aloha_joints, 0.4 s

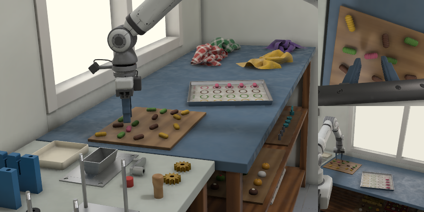R joints 11 59 72 0 50 -11, 716 -129 55, 0 0 -100, -1 -100 0, 41. Torso joints 543. Base. Camera 609 1238 490, 1 -96 -29, -100 0 -5
[0.194, 1.024, 1.252, 0.001, 0.866, -0.185, 0.37, 0.543, 0.000, 0.000, 0.000]

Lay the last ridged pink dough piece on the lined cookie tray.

[0.194, 1.058, 1.246, 0.001, 0.836, -0.203, 0.37, 0.543, 0.000, 0.000, 0.000]
